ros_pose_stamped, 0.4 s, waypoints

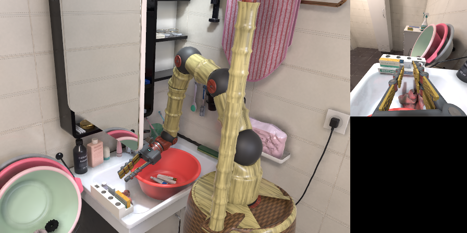R 494 142 177, 0 93 -37, 99 5 13, 28. Camera -426 836 971, 63 -67 -40, -71 -70 6
pose: {position: {x: 0.4940, y: 0.1421, z: 0.1768}, orientation: {x: -0.542, y: -0.624, z: -0.424, w: 0.371}}
gripper: {position: 0.0279}

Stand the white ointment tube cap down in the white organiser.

pose: {position: {x: 0.5094, y: 0.0940, z: 0.2039}, orientation: {x: -0.397, y: -0.809, z: -0.377, w: 0.215}}
